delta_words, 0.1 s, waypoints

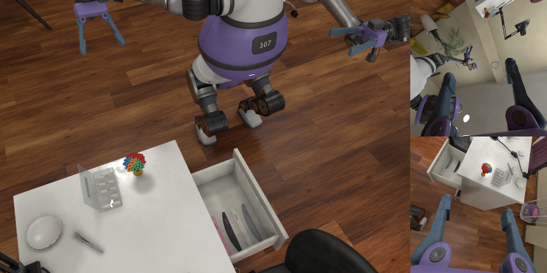R -293 605 729, 26 73 -63, -86 -12 -49, 100. L 440 620 783, -96 7 -26, 25 -14 -96, 100. Camera 1204, 1 83 56, 100 -2 0

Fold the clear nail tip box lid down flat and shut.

R left 3 down 15 near 29 L left 13 down 21 near 13 tipnear 9 tipright 3
